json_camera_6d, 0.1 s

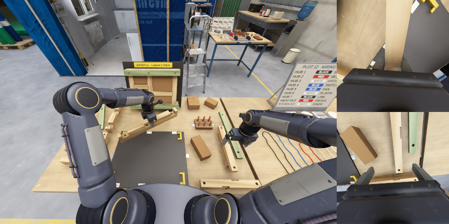R 366 178 636, 0 68 73, 100 5 -4, 110. L -118 73 773, 0 68 73, 53 62 -58, 38. Base. Head 4 47. Camera 780, 0 -68 -73
{"right": {"position": [0.366, 0.178, 0.636], "rotation": [0.065, -0.729, 0.682, 0.998, 0.048, -0.044], "gripper": 0.110}, "left": {"position": [-0.118, 0.073, 0.773], "rotation": [0.849, -0.388, 0.359, 0.529, 0.624, -0.575], "gripper": 0.038}, "base": [0.000, 0.000, 0.000], "head": [0.066, 0.819]}

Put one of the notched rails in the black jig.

{"right": {"position": [0.366, 0.178, 0.636], "rotation": [0.065, -0.730, 0.681, 0.998, 0.048, -0.045], "gripper": 0.110}, "left": {"position": [-0.119, 0.089, 0.777], "rotation": [0.971, -0.177, 0.163, 0.241, 0.713, -0.659], "gripper": 0.028}, "base": [0.000, 0.000, 0.000], "head": [0.066, 0.819]}
